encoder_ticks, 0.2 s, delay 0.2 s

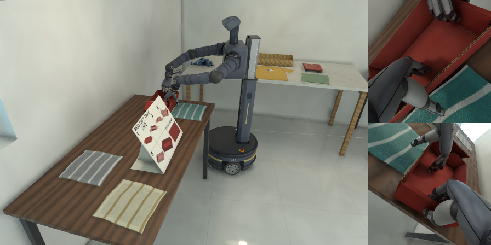R joints 82 -4 -96 53 106 -47 -31, 583 168 825, 0 1 -100, 18 98 1, 4, tips 15 39 123, 21 57 125, 5 58 124, -12 62 120, -27 58 109. L joints 88 65 -104 96 82 -52 13, 539 343 810, -22 9 -97, -91 34 24, 91, tips 15 7 124, 21 -97 127, 3 -101 125, -13 -101 122, -28 -101 104. Torso joints 614. Base. Camera 375 2167 1703, 4 -87 -50, -100 -3 -1
2985,2007,954,2646,3256,1512,1692,4,15,39,123,21,57,125,5,58,124,-12,62,120,-27,58,109,3054,2786,867,3139,2986,1453,2196,91,15,7,124,21,-97,127,3,-101,125,-13,-101,122,-28,-101,104,614,0,0,2048

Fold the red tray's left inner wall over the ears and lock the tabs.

2963,2048,978,2694,3255,1560,1675,0,17,62,113,20,42,119,5,51,121,-12,61,120,-26,55,108,3050,2780,864,3130,2992,1449,2192,94,15,7,124,21,-100,126,3,-105,125,-13,-101,122,-28,-101,104,614,0,0,2048
